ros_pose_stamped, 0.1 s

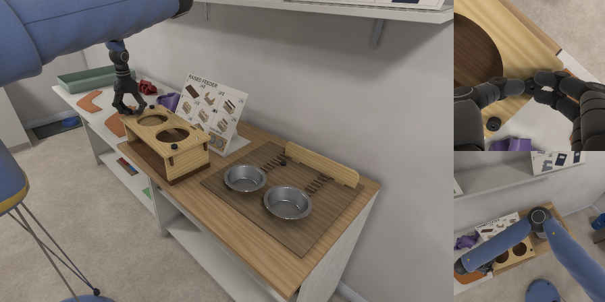R 701 197 156, 1 0 -100, -39 92 0, 12, tips 0 -18 158, 15 16 160, -15 17 160. Base. Camera 55 -794 685, 68 48 -56, 57 -82 0
pose: {position: {x: 0.7007, y: 0.1966, z: 0.1557}, orientation: {x: -0.200, y: 0.980, z: 0.002, w: 0.003}}
gripper: {position: 0.0121}
thumb: {thumb_x: 0.0000, thumb_y: -0.0181, thumb_z: 0.1579}
index: {index_x: 0.0152, index_y: 0.0158, index_z: 0.1597}
middle: {middle_x: -0.0152, middle_y: 0.0173, middle_z: 0.1602}
base: {forward: 0.0000, left: 0.0000, turn_left: 0.000}

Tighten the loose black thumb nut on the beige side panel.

pose: {position: {x: 0.6997, y: 0.1968, z: 0.1556}, orientation: {x: 0.021, y: 1.000, z: 0.001, w: 0.003}}
gripper: {position: 0.0002}
thumb: {thumb_x: 0.0000, thumb_y: -0.0139, thumb_z: 0.1558}
index: {index_x: 0.0152, index_y: 0.0114, index_z: 0.1577}
middle: {middle_x: -0.0152, middle_y: 0.0118, middle_z: 0.1578}
